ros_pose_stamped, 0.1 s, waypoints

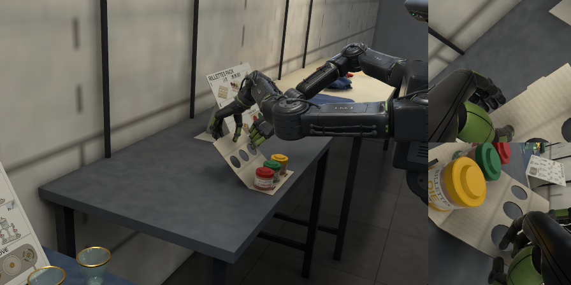R 539 -176 882, 56 -6 -83, 11 99 0, 4, tips 18 34 106, 18 62 107, 6 45 63, -10 42 56, -22 42 51. L 604 -73 941, -5 1 -100, -99 12 5, 33, tips 15 -23 124, 21 -71 125, 4 -71 125, -12 -72 122, -28 -73 109. Base. Camera 185 1273 1427, 31 -89 -34, -94 -35 5
right_pose: {position: {x: 0.5387, y: -0.1761, z: 0.8820}, orientation: {x: 0.054, y: 0.955, z: -0.017, w: 0.292}}
right_gripper: {position: 0.0039}
right_thumb: {thumb_x: 0.0176, thumb_y: 0.0343, thumb_z: 0.1063}
right_index: {index_x: 0.0179, index_y: 0.0617, index_z: 0.1075}
right_middle: {middle_x: 0.0061, middle_y: 0.0447, middle_z: 0.0631}
right_ring: {ring_x: -0.0104, ring_y: 0.0422, ring_z: 0.0559}
right_little: {little_x: -0.0221, little_y: 0.0418, little_z: 0.0505}
left_pose: {position: {x: 0.6037, y: -0.0733, z: 0.9407}, orientation: {x: 0.663, y: -0.749, z: -0.018, w: 0.016}}
left_gripper: {position: 0.0328}
left_thumb: {thumb_x: 0.0151, thumb_y: -0.0229, thumb_z: 0.1244}
left_index: {index_x: 0.0209, index_y: -0.0708, index_z: 0.1253}
left_middle: {middle_x: 0.0043, middle_y: -0.0705, middle_z: 0.1253}
left_ring: {ring_x: -0.0123, ring_y: -0.0718, ring_z: 0.1216}
left_little: {little_x: -0.0276, little_y: -0.0733, little_z: 0.1095}
base: {forward: 0.0000, left: 0.0000, turn_left: 0.000}

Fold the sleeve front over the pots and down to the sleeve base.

right_pose: {position: {x: 0.5380, y: -0.1755, z: 0.8813}, orientation: {x: 0.054, y: 0.955, z: -0.017, w: 0.292}}
right_gripper: {position: 0.0000}
right_thumb: {thumb_x: 0.0190, thumb_y: 0.0458, thumb_z: 0.0998}
right_index: {index_x: 0.0196, index_y: 0.0523, index_z: 0.1022}
right_middle: {middle_x: 0.0061, middle_y: 0.0448, middle_z: 0.0632}
right_ring: {ring_x: -0.0106, ring_y: 0.0424, ring_z: 0.0558}
right_little: {little_x: -0.0213, little_y: 0.0408, little_z: 0.0512}
left_pose: {position: {x: 0.6044, y: -0.0724, z: 0.9409}, orientation: {x: 0.663, y: -0.748, z: -0.018, w: 0.016}}
left_gripper: {position: 0.0305}
left_thumb: {thumb_x: 0.0152, thumb_y: -0.0254, thumb_z: 0.1244}
left_index: {index_x: 0.0209, index_y: -0.0683, index_z: 0.1253}
left_middle: {middle_x: 0.0043, middle_y: -0.0680, middle_z: 0.1253}
left_ring: {ring_x: -0.0123, ring_y: -0.0693, ring_z: 0.1216}
left_little: {little_x: -0.0276, little_y: -0.0707, little_z: 0.1094}
base: {forward: 0.0003, left: -0.0002, turn_left: 0.000}
